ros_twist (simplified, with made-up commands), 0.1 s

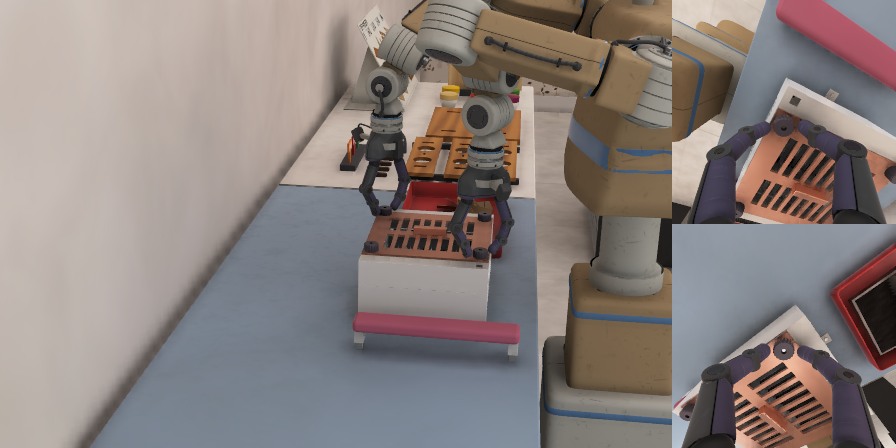R 445 -96 921, 0 0 -100, -64 -77 0, 31, tips 0 -24 146, 0 23 146. L 259 92 921, 0 0 -100, 88 48 0, 31, tips 0 24 146, 0 -23 146. Base. Camera 226 1775 1576, 16 -93 -35, -99 -17 0

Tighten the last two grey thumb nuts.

right_twist: {linear: {x: 0.004, y: 0.000, z: -0.006}, angular: {x: -0.01, y: 0.02, z: 2.11}}
right_gripper: {position: 0.030}
right_thumb: {thumb_x: 0.000, thumb_y: 0.000, thumb_z: 0.000}
right_index: {index_x: 0.000, index_y: 0.000, index_z: 0.000}
left_twist: {linear: {x: 0.004, y: 0.001, z: -0.008}, angular: {x: 0.00, y: 0.00, z: 2.12}}
left_gripper: {position: 0.031}
left_thumb: {thumb_x: 0.000, thumb_y: 0.000, thumb_z: 0.000}
left_index: {index_x: 0.000, index_y: 0.000, index_z: 0.000}
cmd_vel: {linear: {x: 0.000, y: 0.000}, angular: {z: 0.00}}
